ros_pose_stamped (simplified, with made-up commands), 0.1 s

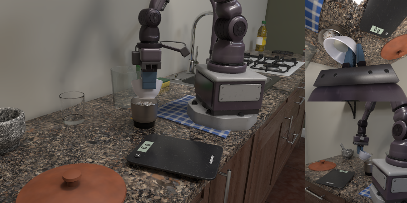R 281 118 162, 0 6 -100, 0 100 6, 7. Camera 393 879 372, -15 -93 -32, -99 15 2
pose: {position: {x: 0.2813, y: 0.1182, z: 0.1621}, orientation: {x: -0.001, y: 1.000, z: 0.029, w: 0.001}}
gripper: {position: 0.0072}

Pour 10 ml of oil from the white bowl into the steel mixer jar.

pose: {position: {x: 0.2817, y: 0.1180, z: 0.1624}, orientation: {x: 0.000, y: 1.000, z: 0.031, w: 0.001}}
gripper: {position: 0.0005}
